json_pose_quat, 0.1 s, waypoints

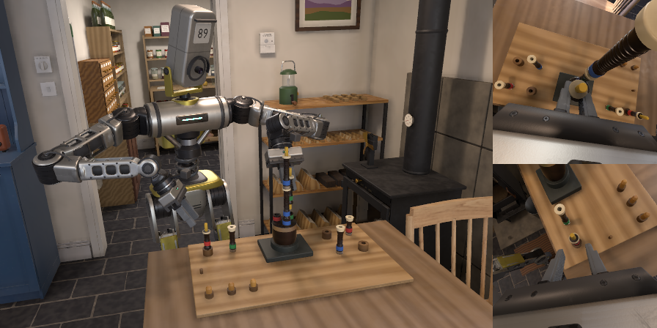R 376 -101 136, 26 49 -83, 88 -47 0, 40. L 481 181 221, 54 -11 -83, -20 -98 0, 15. Base. Camera 1415 -381 658, -87 39 -31, 42 91 -4
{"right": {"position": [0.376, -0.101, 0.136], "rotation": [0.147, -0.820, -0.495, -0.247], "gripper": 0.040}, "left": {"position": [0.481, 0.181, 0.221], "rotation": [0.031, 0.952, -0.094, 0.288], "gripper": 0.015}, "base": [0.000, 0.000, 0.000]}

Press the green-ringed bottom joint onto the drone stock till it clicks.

{"right": {"rotation": [0.146, -0.822, -0.493, -0.245]}, "left": {"position": [0.481, 0.181, 0.219], "rotation": [0.027, 0.952, -0.090, 0.292], "gripper": 0.000}}
